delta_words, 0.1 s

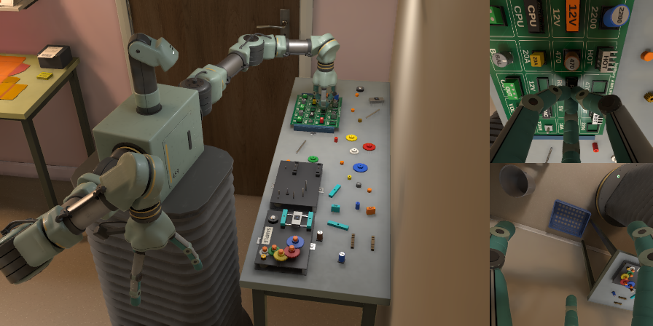R -213 843 806, 0 100 0, 38 0 92, 142, tips 0 -82 147, 71 41 147, -71 41 147. L 253 1114 1896, 0 100 0, 94 0 33, 0, tips 0 7 148, 7 -4 148, -7 -4 148. Base. Camera 1164, -3 59 81, 100 4 0

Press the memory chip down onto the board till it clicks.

R right 0 tipaway 0t500500500 L down 8 tipaway 0t500494497i494503497m507504496 B500500500
